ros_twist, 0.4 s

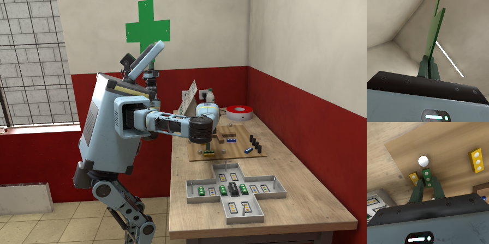R 414 -282 51, 0 -1 -100, 50 87 0, 24. L 345 343 477, 7 3 100, -87 -49 8, 4. Base. Camera -249 -1416 635, 40 86 -32, 90 -43 -5

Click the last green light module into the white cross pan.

right_twist: {linear: {x: 0.000, y: -0.001, z: -0.050}, angular: {x: 0.00, y: 0.00, z: 0.00}}
right_gripper: {position: 0.024}
left_twist: {linear: {x: 0.000, y: 0.000, z: 0.000}, angular: {x: 0.00, y: 0.00, z: 0.00}}
left_gripper: {position: 0.000}
cmd_vel: {linear: {x: 0.000, y: 0.000}, angular: {z: 0.000}}
